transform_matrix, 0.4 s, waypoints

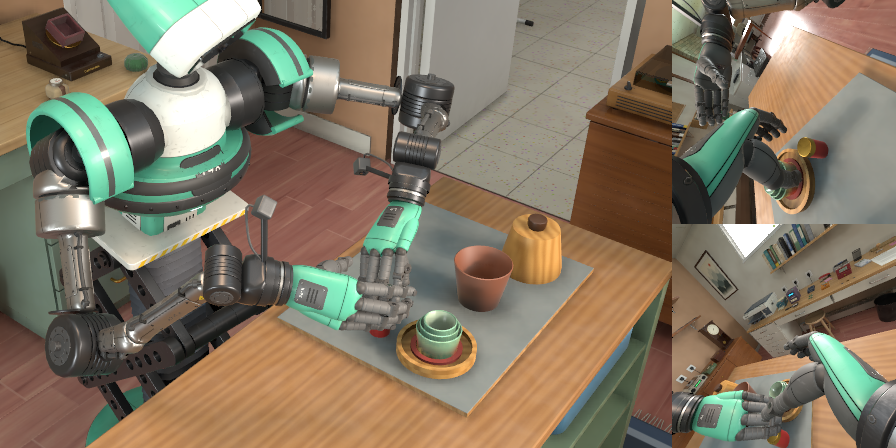R 551 -69 1090, -1 94 -34, 100 1 1, 96, tips 15 -10 124, 21 103 125, 4 103 126, -12 104 122, -28 101 104. L 491 41 979, 29 -3 -96, -10 99 -6, 65, tips 15 -7 124, 21 -87 125, 4 -87 125, -12 -87 122, -28 -89 109. Base. Camera 1216 -888 1877, -56 62 -55, 73 69 3
right matrix: -0.011 1.000 -0.006 0.551 0.339 0.009 0.941 -0.069 0.941 0.008 -0.340 1.090; gripper: 0.096; thumb: 0.015 -0.010 0.124; index: 0.021 0.103 0.125; middle: 0.004 0.103 0.126; ring: -0.012 0.104 0.122; little: -0.028 0.101 0.104
left matrix: -0.952 -0.100 0.289 0.491 -0.112 0.993 -0.026 0.041 -0.284 -0.057 -0.957 0.979; gripper: 0.065; thumb: 0.015 -0.007 0.124; index: 0.021 -0.087 0.125; middle: 0.004 -0.087 0.125; ring: -0.012 -0.087 0.122; little: -0.028 -0.089 0.109
base: 0.000 0.000 0.000

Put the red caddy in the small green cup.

right matrix: -0.010 1.000 -0.006 0.552 0.339 0.009 0.941 -0.069 0.941 0.008 -0.339 1.090; little: -0.028 0.103 0.103
left matrix: -0.953 -0.098 0.286 0.479 -0.110 0.993 -0.029 0.039 -0.281 -0.059 -0.958 0.967; gripper: 0.066
